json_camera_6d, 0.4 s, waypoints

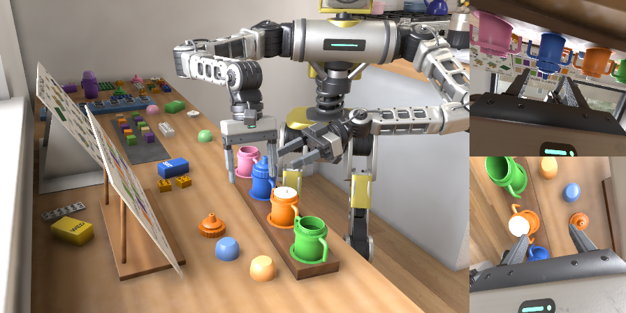R 38 38 897, 9 98 20, -96 14 -24, 80. L 133 3 1027, -89 43 -17, 35 39 -85, 67. Base. Camera 543, 1 -91 -42
{"right": {"position": [0.038, 0.038, 0.897], "rotation": [0.257, 0.170, -0.951, -0.962, 0.135, -0.236], "gripper": 0.080}, "left": {"position": [0.133, 0.003, 1.027], "rotation": [0.297, 0.814, 0.499, 0.353, 0.392, -0.850], "gripper": 0.067}, "base": [0.000, 0.000, 0.000]}

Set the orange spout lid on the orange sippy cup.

{"right": {"position": [-0.051, 0.092, 0.906], "rotation": [-0.034, 0.417, -0.908, -0.999, -0.015, 0.031], "gripper": 0.080}, "left": {"position": [0.133, 0.003, 1.027], "rotation": [0.297, 0.814, 0.499, 0.353, 0.392, -0.850], "gripper": 0.067}, "base": [0.000, 0.000, 0.000]}
